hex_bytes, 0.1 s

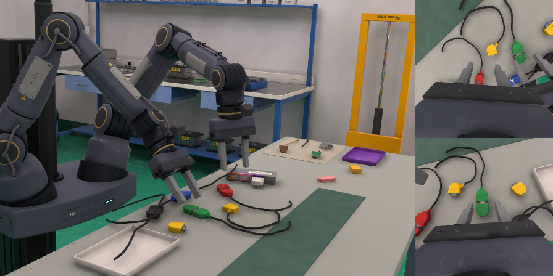R -29 436 1190, 52 73 -44, -64 -1 -77, 50. L 86 364 1245, 12 99 -10, -94 8 -34, 50. Camera 480, 1 23 97, 100 -4 0

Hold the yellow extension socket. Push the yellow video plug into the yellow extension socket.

8878B17C987C79B77B8BD82282E8487BC7307348BD
